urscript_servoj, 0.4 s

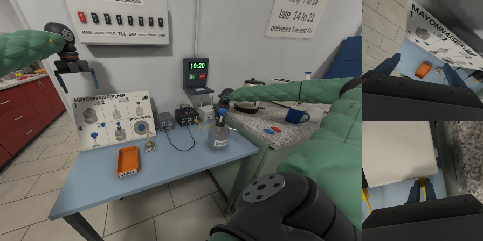R joints 32 107 -46 105 -89 55 -153, 585 -808 50, 34 -12 -93, -34 -94 -1, 14. L joints 102 11 -76 67 -85 109 -122, 882 -73 335, 0 0 -100, 0 -100 0, 110. Torso joints 510. Camera 130 -65 494, 66 -56 -50, -64 -77 0
servoj([0.5571, 1.8594, -0.8024, 1.8347, -1.5580, 0.9558, -2.6621]) # right
rq_move(223) # right
servoj([1.7790, 0.1962, -1.3220, 1.1736, -1.4916, 1.9081, -2.1246]) # left
rq_move(0) # left
set_torso([0.510])

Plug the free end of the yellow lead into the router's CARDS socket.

servoj([0.5586, 1.8624, -0.8014, 1.8367, -1.5537, 0.9587, -2.6632]) # right
rq_move(169) # right
servoj([1.7792, 0.1969, -1.3217, 1.1750, -1.4914, 1.9082, -2.1238]) # left
